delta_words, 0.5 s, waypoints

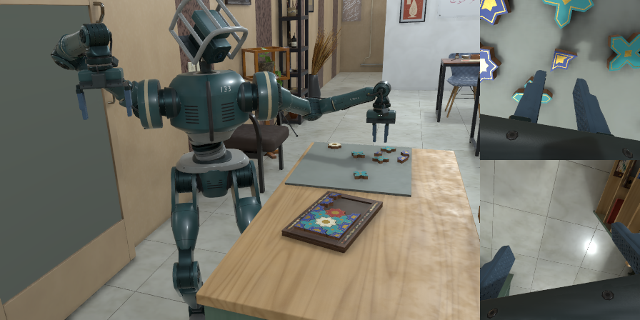R -382 231 1128, 0 100 0, 99 0 11, 110. L 560 505 1654, 1 100 0, -92 1 39, 32. Base. Camera 1384, -2 32 95, 100 5 0

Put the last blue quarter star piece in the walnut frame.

R right 0 L right 1 down 49 away 1 tipaway 0 B500500500
